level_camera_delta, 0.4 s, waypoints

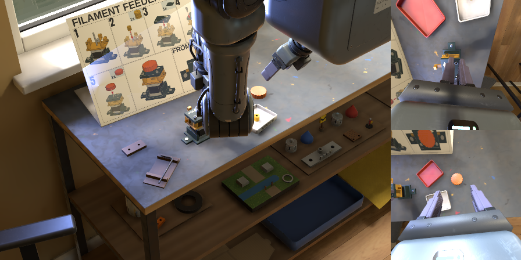R 198 1023 1424, -36 85 40, 74 0 67, 67. L 16 1057 1308, 0 100 0, 42 0 -91, 13. Base. Camera 1148, -1 66 76, 100 2 0

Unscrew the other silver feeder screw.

R500500500 L500500500500548500500 B500500500
